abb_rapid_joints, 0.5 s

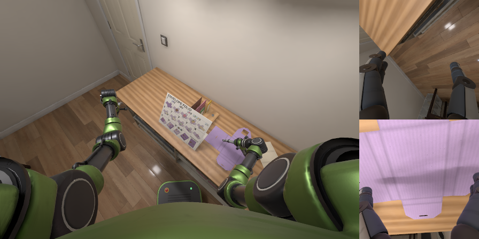R joints 48 -2 89 40 -87 84, 378 -447 865, 2 -3 -100, -72 -70 1, 126, tips 0 -100 129, 12 101 129, -12 103 128. L joints 18 36 57 -13 -103 -16, 688 442 998, 45 16 -88, -89 4 -45, 126, tips 0 75 145, 12 -74 147, -12 -74 147. Torso joints 785. Base. Camera 103 -4 1776, 53 -3 -85, -6 -100 0
T_ROB_R: MoveAbsJ [48.1,-2.5,88.6,39.6,-86.8,84.3], vmax, fine, tool0;
T_ROB_R: g_MoveTo 126.1;
T_ROB_R: Set_thumb [0.0,-100.4,128.7];
T_ROB_R: Set_index [11.5,101.3,129.2];
T_ROB_R: Set_middle [-11.5,102.6,128.3];
T_ROB_L: MoveAbsJ [17.7,36.2,56.9,-12.6,-102.9,-16.1], vmax, fine, tool0;
T_ROB_L: g_MoveTo 126.1;
T_ROB_L: Set_thumb [0.0,75.2,145.4];
T_ROB_L: Set_index [11.5,-74.1,146.5];
T_ROB_L: Set_middle [-11.5,-74.1,146.5];
Set_torso [784.7];
Set_base [0.0,0.0,0.0];

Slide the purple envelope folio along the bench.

T_ROB_R: MoveAbsJ [48.3,-1.2,80.5,40.1,-81.6,79.8], vmax, fine, tool0;
T_ROB_R: Set_thumb [0.0,-103.5,126.6];
T_ROB_R: Set_index [11.5,101.9,128.4];
T_ROB_R: Set_middle [-11.5,102.0,128.1];
Set_base [0.1,-0.1,0.0];
